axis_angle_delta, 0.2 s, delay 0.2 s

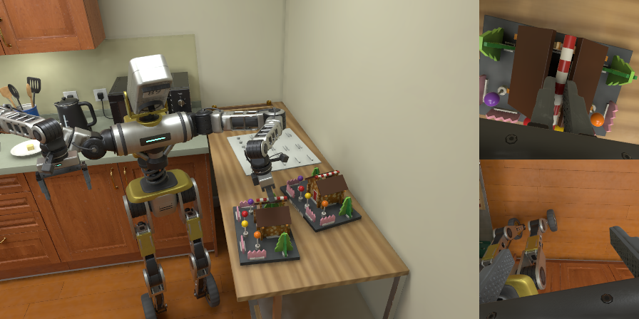R 288 -319 302, 0 0 -100, 0 -100 0, 110. L 455 320 172, 7 24 -97, 95 -32 -1, 11. Base. Camera 1316 -168 914, -79 34 -51, 41 91 -3

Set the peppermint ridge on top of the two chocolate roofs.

right position: 0.0 0.0 0.0
left position: -0.1 0.0 -0.6; rotation: -0.43 -0.80 0.42 0.2; gripper: 0.8
